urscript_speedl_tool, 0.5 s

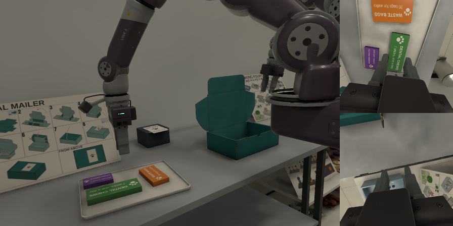R 473 148 1137, -19 98 6, -52 -15 84, 35. L -151 219 628, 0 100 0, 37 0 -93, 35. Base. Camera 1153, -1 20 98, 100 7 0

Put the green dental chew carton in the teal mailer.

speedl(in_tool([-0.004, 0.000, 0.000, 0.00, 0.00, 0.00]), a=5) # right
rq_move(160) # right
speedl(in_tool([0.004, -0.001, -0.002, 0.00, 0.00, 0.00]), a=5) # left
rq_move(160) # left
set_base([0.001, 0.083, 0.005])
